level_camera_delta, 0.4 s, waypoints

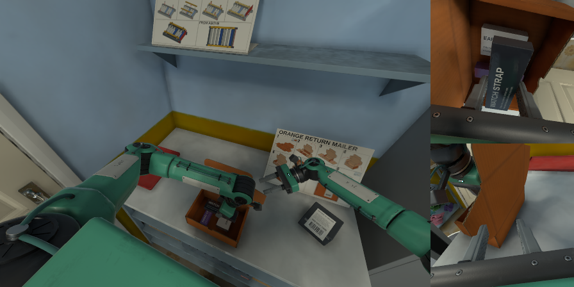R 206 588 393, -91 41 -10, -10 1 99, 45. L 24 654 323, -32 94 15, -42 0 -91, 44. Base. Camera 765, 0 66 75, 100 0 0

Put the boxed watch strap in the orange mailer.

R500500500500500500500 L498520504500500499498 B500500500
